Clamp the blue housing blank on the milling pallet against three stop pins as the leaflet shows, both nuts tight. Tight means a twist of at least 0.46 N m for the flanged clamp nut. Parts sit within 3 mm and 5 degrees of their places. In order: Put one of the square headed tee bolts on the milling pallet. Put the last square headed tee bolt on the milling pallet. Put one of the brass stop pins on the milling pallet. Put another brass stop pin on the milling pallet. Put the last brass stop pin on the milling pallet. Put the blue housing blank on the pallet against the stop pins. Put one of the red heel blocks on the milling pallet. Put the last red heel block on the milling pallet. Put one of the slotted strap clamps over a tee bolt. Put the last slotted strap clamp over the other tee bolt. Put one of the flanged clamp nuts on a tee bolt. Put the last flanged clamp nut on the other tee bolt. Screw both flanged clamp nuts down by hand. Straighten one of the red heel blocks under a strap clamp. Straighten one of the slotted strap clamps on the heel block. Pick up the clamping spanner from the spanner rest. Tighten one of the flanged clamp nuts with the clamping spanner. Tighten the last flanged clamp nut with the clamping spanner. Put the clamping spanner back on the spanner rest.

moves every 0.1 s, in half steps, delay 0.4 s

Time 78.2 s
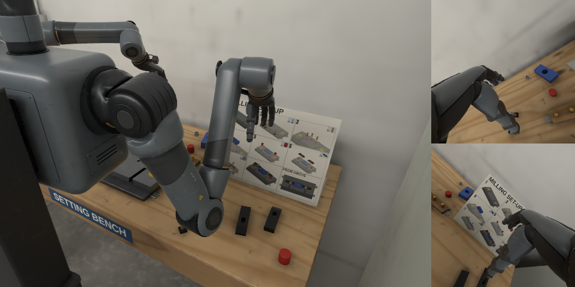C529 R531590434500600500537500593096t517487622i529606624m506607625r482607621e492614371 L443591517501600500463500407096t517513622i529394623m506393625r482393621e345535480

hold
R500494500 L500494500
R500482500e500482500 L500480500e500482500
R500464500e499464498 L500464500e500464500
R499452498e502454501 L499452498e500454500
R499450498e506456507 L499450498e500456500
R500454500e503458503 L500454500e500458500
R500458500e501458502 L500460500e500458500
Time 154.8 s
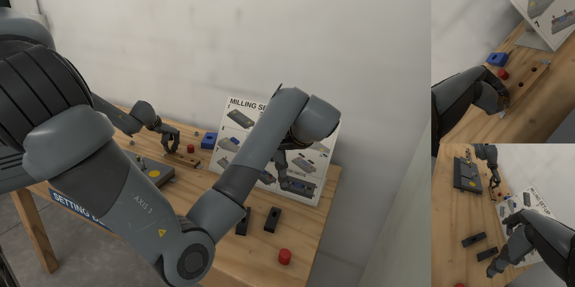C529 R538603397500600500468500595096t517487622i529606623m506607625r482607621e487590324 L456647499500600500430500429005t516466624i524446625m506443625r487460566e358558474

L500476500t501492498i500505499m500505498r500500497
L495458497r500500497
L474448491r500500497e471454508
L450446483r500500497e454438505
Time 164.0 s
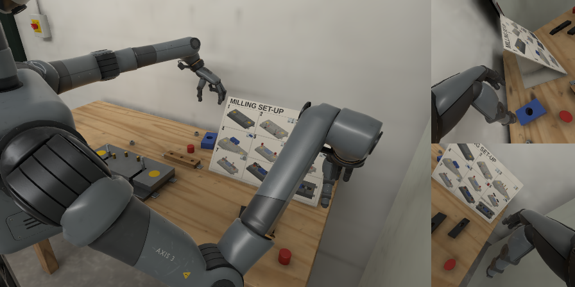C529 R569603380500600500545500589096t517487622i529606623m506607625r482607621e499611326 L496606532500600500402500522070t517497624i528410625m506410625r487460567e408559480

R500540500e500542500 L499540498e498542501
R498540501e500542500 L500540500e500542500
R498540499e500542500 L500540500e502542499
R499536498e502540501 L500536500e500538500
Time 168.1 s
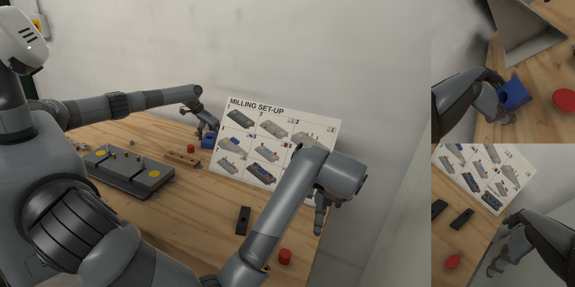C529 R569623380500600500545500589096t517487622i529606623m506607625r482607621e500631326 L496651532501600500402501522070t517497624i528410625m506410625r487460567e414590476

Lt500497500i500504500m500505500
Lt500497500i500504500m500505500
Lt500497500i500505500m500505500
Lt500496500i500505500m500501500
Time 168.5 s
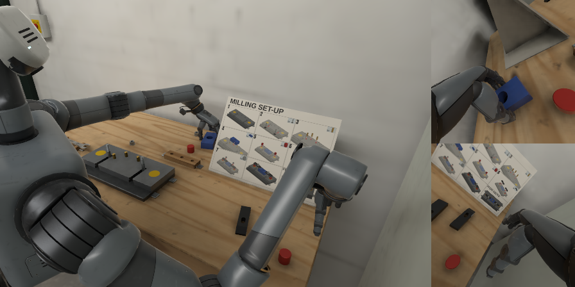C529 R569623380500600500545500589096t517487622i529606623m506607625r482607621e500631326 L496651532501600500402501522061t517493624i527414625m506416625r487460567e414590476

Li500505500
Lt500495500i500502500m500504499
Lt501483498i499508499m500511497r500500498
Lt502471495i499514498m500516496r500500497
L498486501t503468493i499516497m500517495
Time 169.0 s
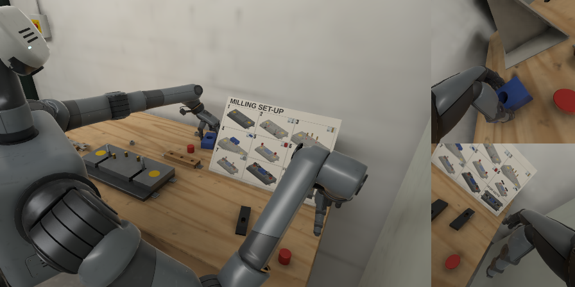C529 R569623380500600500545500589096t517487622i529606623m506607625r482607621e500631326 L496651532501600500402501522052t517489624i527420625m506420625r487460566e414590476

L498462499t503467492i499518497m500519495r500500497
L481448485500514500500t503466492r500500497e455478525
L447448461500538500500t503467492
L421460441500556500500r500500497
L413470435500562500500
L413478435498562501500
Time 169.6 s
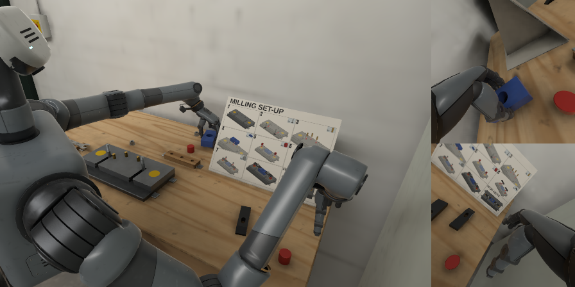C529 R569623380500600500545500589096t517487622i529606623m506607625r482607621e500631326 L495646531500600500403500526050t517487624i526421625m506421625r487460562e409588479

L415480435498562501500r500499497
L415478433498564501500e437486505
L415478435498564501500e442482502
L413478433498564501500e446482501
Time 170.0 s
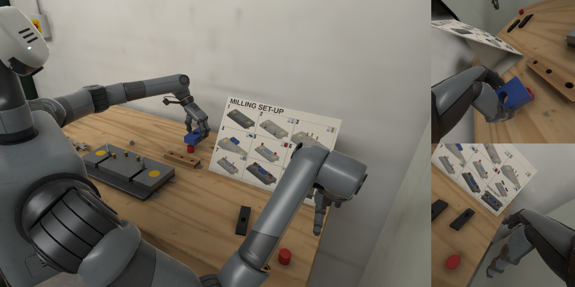C529 R568623380500600500545500589096t517487622i529606623m506607625r482607621e500631326 L477640518500600500423500564050t516487624i526421625m506421625r487460560e390587484

L413478435498562501500r500498499e448482498
L415480435498562501500e446482494
L415480433498564501500e444474493
L415480435498564501500
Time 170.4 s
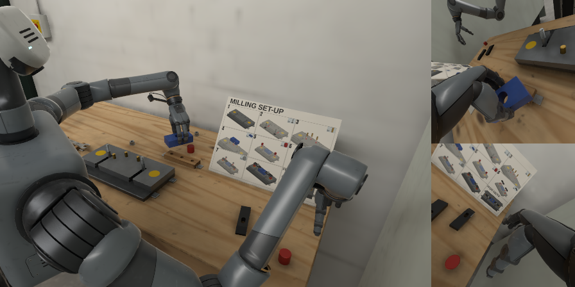C529 R569623380500600500545500589096t517487622i529606623m506607625r482607621e500631326 L458636504500600500461500592050t517487624i526421625m506421625r487459557e376584484

L413480435498562501500
L413480435498560501500
L413484435499558502500
L421494439499546502500
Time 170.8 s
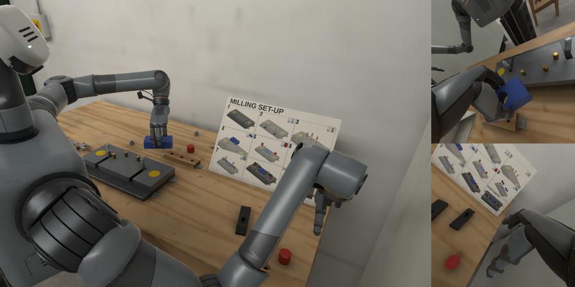C529 R569623380500600500545500589096t517487622i529606623m506607625r482607621e500631326 L440632490501600500506500600050t516488624i526421625m506421625r486457556e364578483

L433508448498528501500
L455516465498512501500
L479516485
L495510497
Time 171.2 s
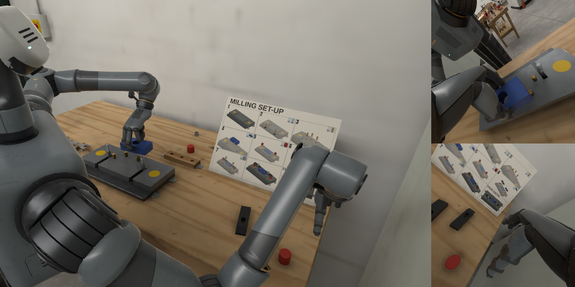C529 R569623380500600500545500589096t517487622i529606623m506607625r482607621e500631326 L421630477500600500545500589050t517488624i526421625m506421625r486457556e352570478

L500504500500500500500
hold
L499496498
hold
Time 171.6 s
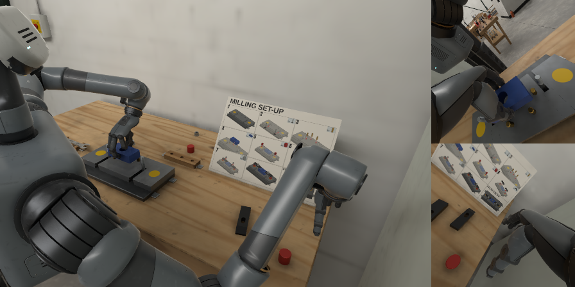C529 R568623380500600500545500589096t517487622i529606623m506607625r482607621e500631326 L415634472500600499550501587050t517488624i526421625m506421625r486457556e348567476

hold
L501514498
L501530496
L499534496
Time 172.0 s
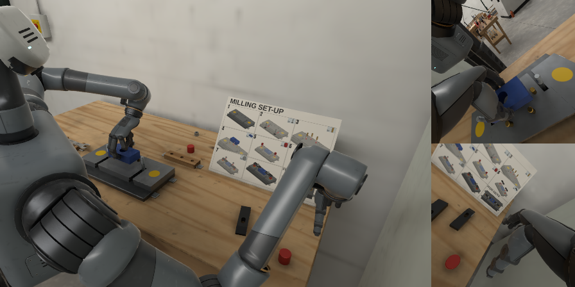C529 R568623380500600500545500589096t517487622i529606623m506607625r482607621e500631326 L415634472500600500550500587050t516488624i526421625m506421625r486457556e348567476

L498528501
L497516503
L497502505
L498500507
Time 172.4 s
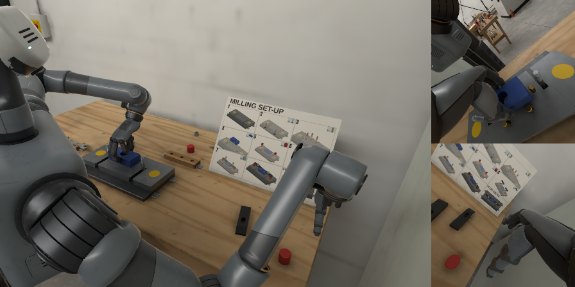C529 R569623380500600500545500589096t517487622i529606623m506607625r482607621e500631326 L416639472500600499550501587050t516488624i526421625m506421625r486457556e348569476

L496500509
hold
hold
hold
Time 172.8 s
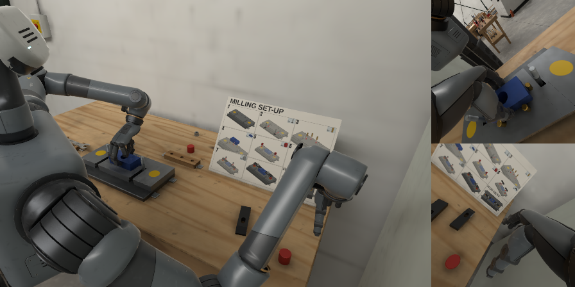C529 R569623380500600500545500589096t517487622i529606623m506607625r482607621e500631326 L415641473500600499550501587050t516488624i526421625m506421625r486457556e348570476

hold
Rr501492501
Rr503463497
Rr505438472
Rr504446451
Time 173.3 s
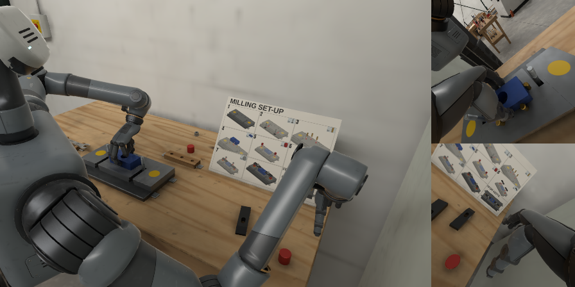C529 R569623380500600500545500589096t517487622i529606623m506607625r482607621e500631326 L415641473500600499550501587050t516488624i526421625m506421625r486457556e348570476

Rr502471455
Rr500493475
hold
Rr500500494
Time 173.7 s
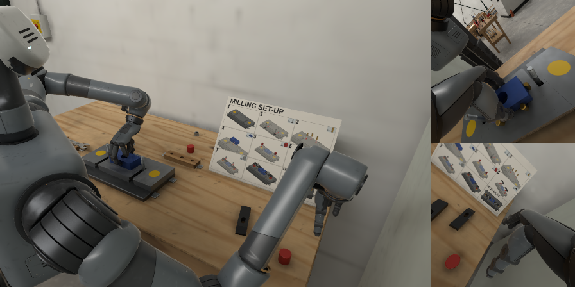C529 R569623380500600500545500589096t517487622i529606623m506607625r487546596e500631326 L415641473500600499550501587050t516488624i526421625m506421625r486457556e348570476

R491506498t500505502i499495501m500494500r500501495 L499502502t502483498i499509499m500509498
R479518493t500511502i499489501m500489500 Lt501500500i500501500m500501500
R463534488500502500500t500511502i499489501m500488500 L498500501t500501500i500499500m500499500
R448550484500506500500t500511500i499488500m500488500 Lt500501500i500498500m500498500
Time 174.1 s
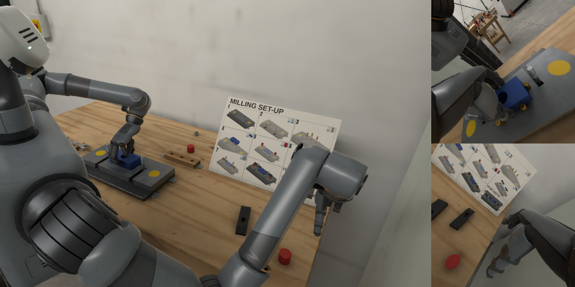C529 R569623380500600500545500589096t517487622i529606623m506607625r487539570e500631326 L415641473500600499550501587050t516488624i526421625m506421625r486457556e348570476

R438558480500506500500t500510500i499488500m500488500 Lt500501500i500498500m500498500
R436558479500504500500t500510500i499489500m500488500 Lt500502500i500497500m500497500
R445552480500504500500t500512500i499490500m500488500 L500486500t501507500i501492500m500492500r500502504
R458540485t500510500i500495500m500495500 L500464500t501508500i501491500m500491500r500501505
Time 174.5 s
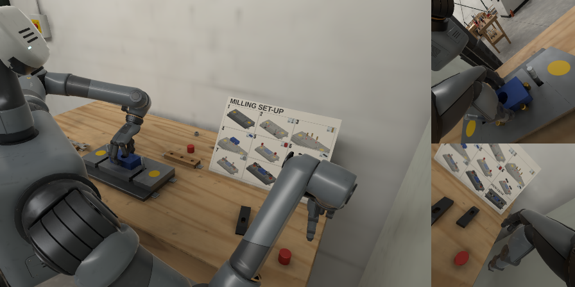C529 R561630377500600500547500588078t517499624i528593625m506594625r487540567e492638322 L415642473500600499550501587054t516490624i527420625m506420625r486457556e348570476

R477524492501502502500t500503500i500496500m500496500 L510450506501494502500t501505500r500501505
R491510496t500502500 L530450519501484502500r500501506
Rt500503500i500497500m500497500 L555468534500470500500e530516517
Rt501517498i499491499m500491498r500500498 L577494551500456500500r500501504e546534524
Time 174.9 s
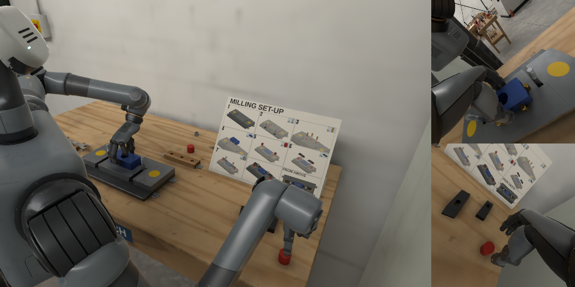C529 R550641373501600500549499587052t517512624i527580625m506580625r487540567e478646316 L415638474500600500550500587067t517496624i527412625m506412625r487458559e348569476

Rt500502500i500499500m500499500r500500501 L590510560500450500500t500499500e560544527
Rt500497500i500502500m500502500r500500501 L592518559500450500500
Rr500500501 L593518559499448498500r500500501
L593518559501448498500
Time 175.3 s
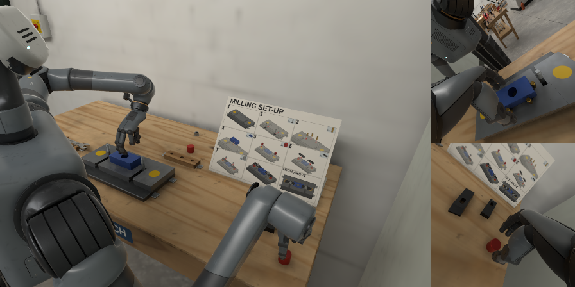C529 R548642373500600501550499587042t517518624i526576625m506576624r487540566e477647315 L426631481499600500530500595071t517498624i528410625m506410625r487459565e354572479

Ri500501500 L592520559502448499500
L592520559502448499500
L592520559502452499500
L592522559501456498500e583516499
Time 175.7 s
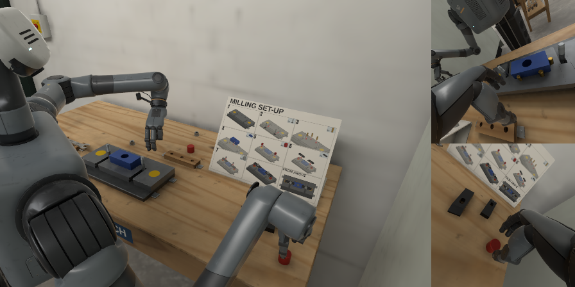C529 R548642373500600501550499587046t517515624i526578625m506578624r487540567e477647316 L446635493499600499492501600071t517497624i528410625m506410625r487459567e369582484

L581524552503468497500e579508494
L563522540504482499500
L538516525502492499500
L516506512
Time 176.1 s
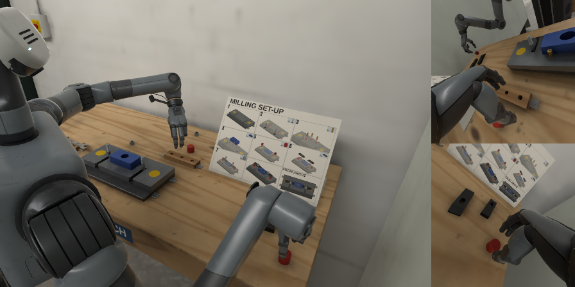C529 R548642373500600500550500587047t517515624i526578625m506578624r487540567e477647315 L466639506499600498458501591071t517497624i528410625m506410625r487459567e385587484

R498498501
hold
hold
hold
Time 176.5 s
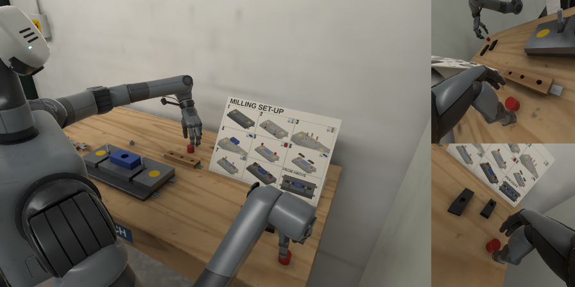C529 R549643373500600500550500587047t517515624i526578625m506578624r487540567e477647315 L475642512499600499450501587071t517497624i528410625m506410625r487459567e398588482

hold
Re510492470
Re519480436
Re524470423
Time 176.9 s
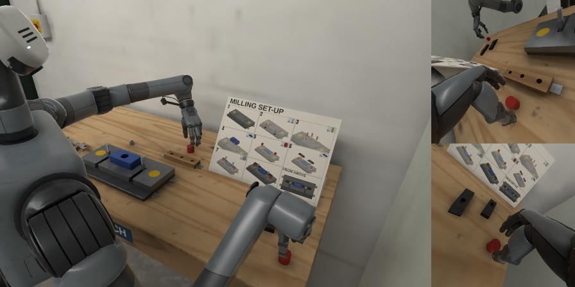C529 R548642373500600500550500587047t517515624i526578625m506578624r487540567e477647315 L475642512500600499450501587071t517497624i528410625m506410625r487459567e397588482

R499502498500500500500e524462425
Re523456427
Re524450429
Re523446433
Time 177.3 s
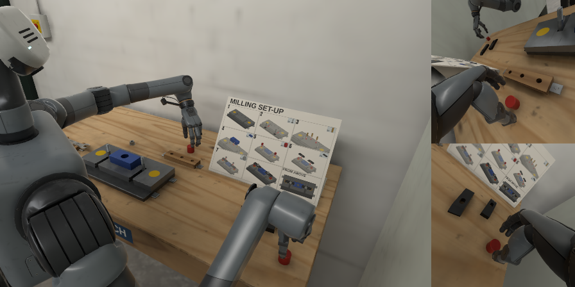C529 R548642373500600500550500587047t517515624i526578625m506578624r487540567e480643305 L475642512500600499450501587071t517497624i528410625m506410625r487459567e397588482

R499500498e524440437
R499502498e524436443
Re523432450
Re522426454 L500500500
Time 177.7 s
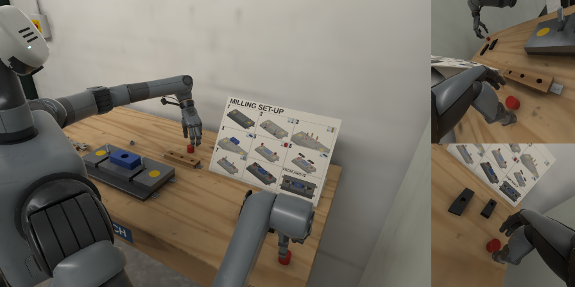C529 R548642373501600500550500587047t517515624i526578625m506578624r487540567e486632289 L475642512500600499450501587071t517497624i528410625m506410625r487459567e397588482

Re520424461
R499500498e512448476
R499500498e504480491
R500500500501500502500
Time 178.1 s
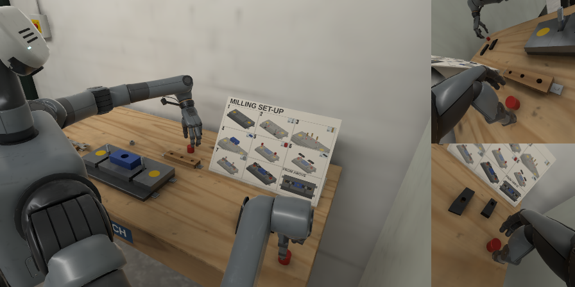C529 R548642373501600500550500587047t517515624i526578625m506578624r487540567e491617278 L475642512500600499450500587071t517497624i528410625m506410625r487459567e397588482

R500500500
hold
R500502500
R498516501
